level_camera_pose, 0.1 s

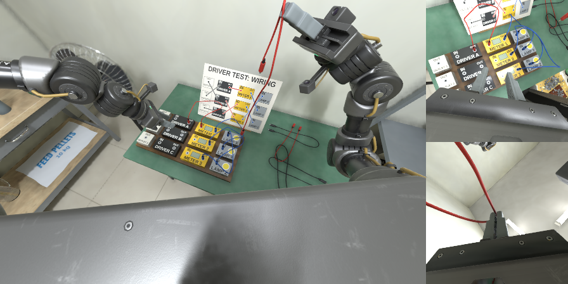R 133 106 312, -90 -44 -4, 16 -24 -96, 3. L -179 461 353, 45 84 30, 55 0 -83, 39. Base. Camera 733, 0 87 49, 100 0 0
R533526328410456496516476404003 L455615338545584530555500417039 B500500500

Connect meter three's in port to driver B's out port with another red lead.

R518527333403476500509465407000
